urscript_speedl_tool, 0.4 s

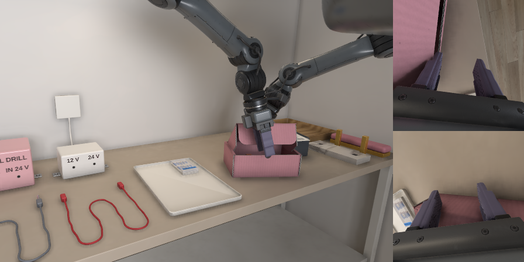R 190 325 1028, -42 89 14, 90 40 19, 61. L 213 274 833, 28 96 -5, 10 -9 -99, 53. Base. Camera 380, 1 26 97, 100 -3 0

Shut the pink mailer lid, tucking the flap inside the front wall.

speedl(in_tool([-0.001, 0.000, -0.003, 0.01, 0.01, -0.01]), a=5) # right
rq_move(90) # right
speedl(in_tool([0.000, -0.010, -0.002, -0.04, 0.00, 0.00]), a=5) # left
rq_move(109) # left
set_base([0.000, 0.000, 0.000])
